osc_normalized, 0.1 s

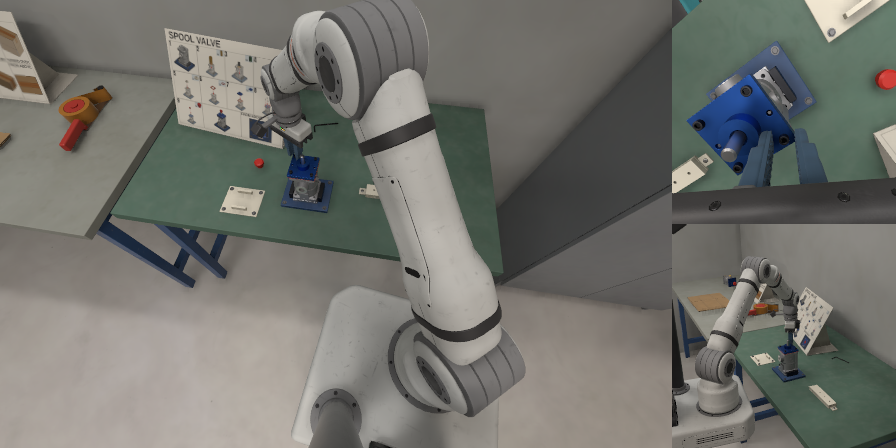R 485 434 157, -1 -1 -100, 39 92 -1, 20. Camera -14 168 767, 45 13 -88, 28 -96 0

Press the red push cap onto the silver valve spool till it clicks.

[-0.003, 0.011, 0.044, 0.014, 0.004, -0.013, 0.62]
